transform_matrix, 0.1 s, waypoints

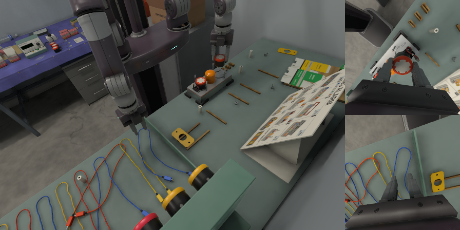R 377 -319 101, 0 0 -100, 10 99 0, 29. L 345 191 154, 1 0 -100, 86 52 0, 50. Base. Camera 805 -417 618, -56 34 -75, 64 76 -13
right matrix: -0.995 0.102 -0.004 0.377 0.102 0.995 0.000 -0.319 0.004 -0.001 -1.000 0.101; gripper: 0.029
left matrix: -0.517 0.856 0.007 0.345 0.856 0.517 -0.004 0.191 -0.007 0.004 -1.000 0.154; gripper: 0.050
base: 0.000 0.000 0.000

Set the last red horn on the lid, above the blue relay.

right matrix: -0.996 0.085 -0.003 0.377 0.085 0.996 -0.001 -0.319 0.002 -0.001 -1.000 0.101
left matrix: -0.523 0.853 0.007 0.346 0.853 0.523 -0.005 0.190 -0.008 0.004 -1.000 0.134; gripper: 0.040
